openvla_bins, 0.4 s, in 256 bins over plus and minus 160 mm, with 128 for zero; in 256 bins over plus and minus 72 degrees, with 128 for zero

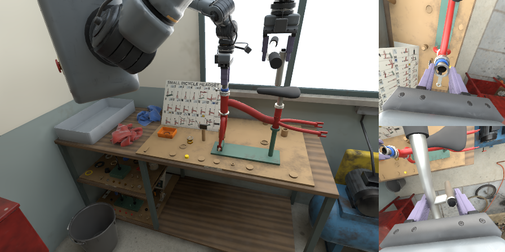R 282 -226 673, 6 86 50, 94 11 -31, 61. L 160 -203 922, 6 86 51, -32 49 -81, 37. Base. Camera 698, -6 -86 -50

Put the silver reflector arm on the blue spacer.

128 128 128 128 128 128 138 129 131 130 128 128 128 72 128 128 128
